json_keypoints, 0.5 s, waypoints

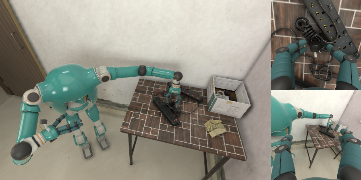R 413 -61 333, -36 93 -12, 88 38 29, 126, tips 0 -75 146, 12 74 147, -12 74 147. L 426 673 66, 18 -16 -97, -67 -74 0, 54, tips 0 38 145, 12 -33 146, -12 -33 146. Camera 977 -9 972, -63 37 -68, 51 86 0
{"right": {"points": [456.3, -172.3, 347.4, 349.0, -89.0, 311.6, 477.5, -33.6, 353.9], "thumb": [0.0, -74.9, 145.6], "index": [11.5, 73.6, 146.7], "middle": [-11.5, 73.6, 146.7]}, "left": {"points": [404.3, 692.3, 182.5, 400.8, 646.1, 65.8, 450.7, 700.8, 66.1], "thumb": [0.0, 38.3, 145.3], "index": [11.5, -32.9, 146.1], "middle": [-11.5, -32.8, 146.1]}}

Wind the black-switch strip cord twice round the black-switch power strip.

{"left": {"points": [405.7, 690.7, 174.7, 402.5, 644.8, 57.9, 452.0, 698.9, 58.3], "thumb": [0.0, 33.1, 145.3], "index": [11.5, -31.7, 146.5], "middle": [-11.5, -31.7, 146.5]}}
